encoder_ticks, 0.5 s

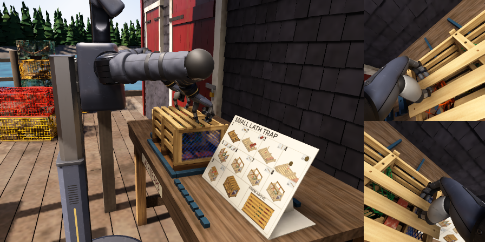R joints 99 46 -110 131 49 -74 92, 461 -136 216, -2 0 -100, 100 3 -2, 26, tips 15 26 123, 23 67 125, 6 68 125, -10 42 56, -22 41 51. L joints 97 46 -108 132 48 -78 96, 453 138 217, -2 0 -100, -100 -3 2, 26, tips 15 -27 124, 24 -67 125, 7 -69 126, -10 -43 56, -22 -42 51. Torso joints 820. Base. Camera -2 -1225 545, 31 91 -27, 95 -32 2
3170,2576,801,3537,2603,1203,3098,26,15,26,123,23,67,125,6,68,125,-10,42,56,-22,41,51,3156,2571,815,3555,2597,1156,3139,26,15,-27,124,24,-67,125,7,-69,126,-10,-43,56,-22,-42,51,820,0,0,2048

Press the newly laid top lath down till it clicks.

3190,2583,819,3551,2623,1188,3091,23,15,23,124,24,61,125,7,60,125,-10,40,66,-21,39,59,3175,2576,833,3566,2618,1142,3131,21,15,-25,124,24,-58,126,7,-59,126,-10,-40,67,-21,-39,60,821,0,0,2048
